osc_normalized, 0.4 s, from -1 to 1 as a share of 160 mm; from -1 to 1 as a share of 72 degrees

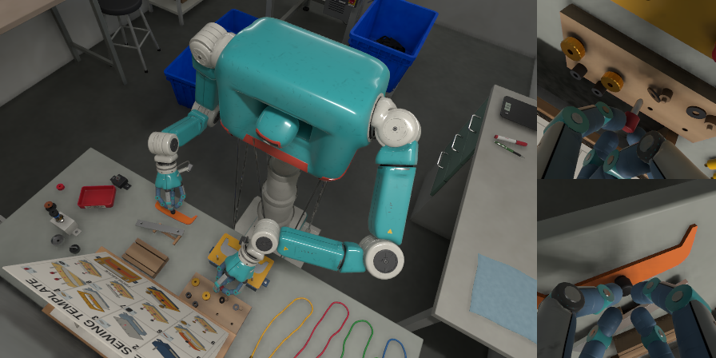R 353 -237 889, 41 29 -86, 71 50 51, 14, tips 0 -14 123, 14 0 123, 0 14 123, -14 0 123. L 495 60 927, 60 -25 -77, -71 29 -64, 0, tips 0 -23 85, 10 0 120, 0 -18 123, -10 0 120. Base. Camera 680 231 1855, -51 -22 -83, -49 87 8

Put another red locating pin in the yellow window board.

[0.000, 0.000, 0.000, 0.000, 0.000, 0.000, 0.77, 0.000, 0.000, 0.000, 0.000, 0.000, 0.000, 0.000, 0.000, 0.000, 0.000, 0.000, 0.000, -0.380, -0.149, 0.003, 0.009, 0.033, -0.039, 1.00, 0.000, 0.000, 0.000, 0.000, 0.000, 0.000, 0.000, 0.000, 0.000, 0.000, 0.000, 0.000, 0.000, 0.000, 0.000]
